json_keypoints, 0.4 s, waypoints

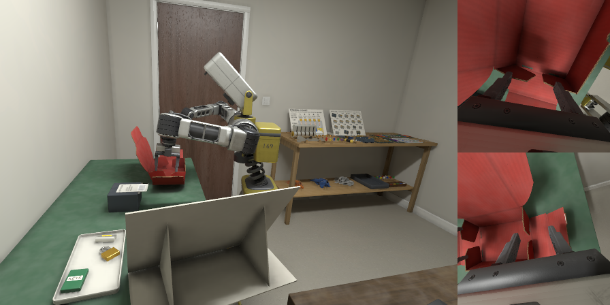R 443 -246 138, 47 20 -86, 23 -97 -10, 58. L 408 14 84, 9 1 -100, -98 -19 -9, 85. Base. Camera 157 1174 517, -4 -96 -28, -100 3 6
{"right": {"points": [386.7, -270.3, 241.4, 434.5, -208.3, 142.4, 452.2, -284.0, 134.4]}, "left": {"points": [396.9, 12.8, 203.1, 356.6, 3.9, 78.7, 459.5, 24.3, 88.5]}, "base": [0.0, 0.0, 0.000]}

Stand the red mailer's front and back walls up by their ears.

{"right": {"points": [441.4, -373.0, 253.2, 452.0, -290.6, 156.0, 469.9, -372.4, 128.6]}, "left": {"points": [391.0, 11.0, 186.7, 350.1, 3.1, 65.8, 436.4, 20.1, 67.6]}, "base": [-0.1, 0.0, 0.000]}
